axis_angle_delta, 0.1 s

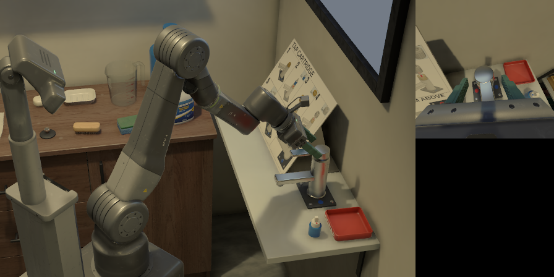R 628 -237 1049, 48 -54 -69, -74 -67 0, 70. Base. Camera -775 -910 2183, 65 49 -59, 61 -79 1

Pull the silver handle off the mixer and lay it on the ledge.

position: 1.6 -1.4 -1.5; rotation: -0.34 -0.71 0.62 0.5
base: 0.0 0.0 0.0
